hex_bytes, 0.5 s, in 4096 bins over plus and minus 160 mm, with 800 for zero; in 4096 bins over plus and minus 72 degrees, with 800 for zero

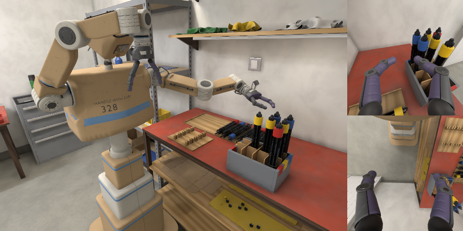R -120 179 770, 0 100 0, 74 0 67, 126, tips 0 -74 146, 0 74 147. L 473 356 926, 38 25 -89, -91 -6 -40, 39, tips 0 28 146, 0 -28 146. Base. Camera 1447, -1 39 92, 100 4 0

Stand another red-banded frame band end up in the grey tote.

8008008008008008000008008008008008008003D84AC3E3B2380E674B0F800800800800800800800800800
